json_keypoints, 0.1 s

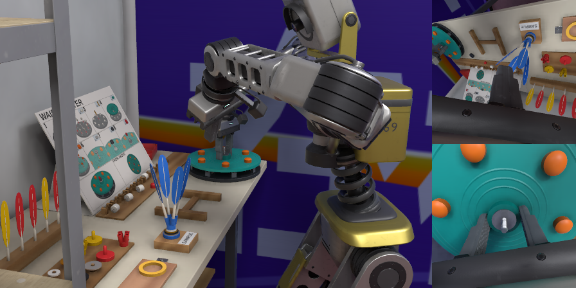R 205 -520 55, 0 1 -100, 67 75 0, 43. L 310 99 291, 6 -57 -82, 77 55 -33, 0. Base. Camera 416 1164 582, -10 -95 -28, -99 11 1
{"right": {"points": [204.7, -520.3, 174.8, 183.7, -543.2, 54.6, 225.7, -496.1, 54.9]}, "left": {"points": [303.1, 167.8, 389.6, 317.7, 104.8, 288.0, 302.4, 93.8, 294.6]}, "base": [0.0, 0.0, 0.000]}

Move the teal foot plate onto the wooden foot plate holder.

{"right": {"points": [204.7, -520.1, 175.0, 187.0, -539.4, 55.0, 222.3, -499.7, 55.1]}}
